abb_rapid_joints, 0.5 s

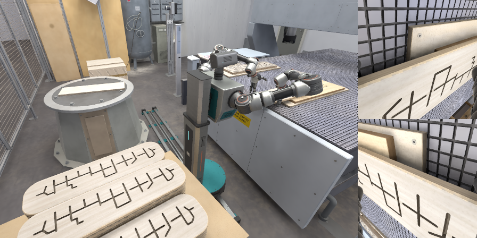R joints 120 37 -115 103 -105 58 71, 645 -156 1007, 64 8 -76, -76 -1 -65, 126, tips 0 -75 145, 23 103 129, 0 74 147, -23 107 125. L joints 120 29 -116 99 -104 57 76, 656 111 1007, 65 -9 -75, 76 0 66, 126, tips 0 76 145, 23 -103 129, 0 -74 147, -23 -106 125. Torso joints 606. Base. Camera -786 -1002 1679, 39 75 -53, 89 -46 0
T_ROB_R: MoveAbsJ [120.4,36.7,-115.2,103.2,-104.7,57.6,71.0], vmax, fine, tool0;
T_ROB_R: g_MoveTo 126.1;
T_ROB_R: Set_thumb [0.0,-75.3,144.7];
T_ROB_R: Set_index [23.0,102.7,129.1];
T_ROB_R: Set_middle [0.0,73.5,146.8];
T_ROB_R: Set_ring [-23.0,106.9,124.9];
T_ROB_L: MoveAbsJ [120.3,29.1,-115.8,99.1,-104.5,56.8,75.5], vmax, fine, tool0;
T_ROB_L: g_MoveTo 126.1;
T_ROB_L: Set_thumb [0.0,75.6,145.0];
T_ROB_L: Set_index [23.0,-102.9,128.8];
T_ROB_L: Set_middle [0.0,-74.0,146.6];
T_ROB_L: Set_ring [-23.0,-106.4,125.3];
Set_torso [606.3];
Set_base [0.0,0.0,0.0];

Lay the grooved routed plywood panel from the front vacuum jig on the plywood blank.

T_ROB_R: MoveAbsJ [116.2,36.2,-112.6,87.3,-87.6,61.7,55.4], vmax, fine, tool0;
T_ROB_R: Set_thumb [0.0,-75.4,144.7];
T_ROB_R: Set_index [23.0,102.9,128.9];
T_ROB_R: Set_ring [-23.0,102.9,128.7];
T_ROB_L: MoveAbsJ [115.2,29.3,-112.8,82.7,-85.6,58.8,53.4], vmax, fine, tool0;
T_ROB_L: Set_thumb [0.0,75.5,145.1];
T_ROB_L: Set_index [23.0,-102.5,128.7];
T_ROB_L: Set_middle [0.0,-73.3,146.5];
T_ROB_L: Set_ring [-23.0,-103.0,128.6];
Set_base [0.1,0.1,0.0];
